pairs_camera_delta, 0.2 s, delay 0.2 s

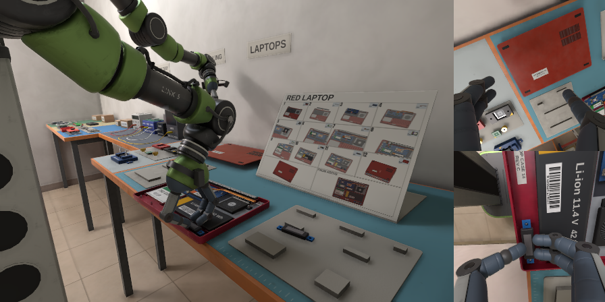R -74 157 528, 3 97 25, 73 -19 65, 9, tips 0 -13 129, 12 13 131, -12 13 131. L -54 -182 1135, 14 98 11, 21 8 -98, 109, tips 0 64 145, 12 -63 146, -12 -62 147. Base. Camera 1089, -5 -97 -24

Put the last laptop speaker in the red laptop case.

R: position x=+0 y=-7 z=-2 grip=+5 thumb thumb_x=+0 thumb_y=-3 thumb_z=+0 index index_x=+0 index_y=+1 index_z=+0 middle middle_x=+0 middle_y=+1 middle_z=+0 | L: thumb thumb_x=+0 thumb_y=+0 thumb_z=+0 index index_x=+0 index_y=+0 index_z=+1 middle middle_x=+0 middle_y=+0 middle_z=+0 | base forward=+0 left=+0 turn_left=+0.0
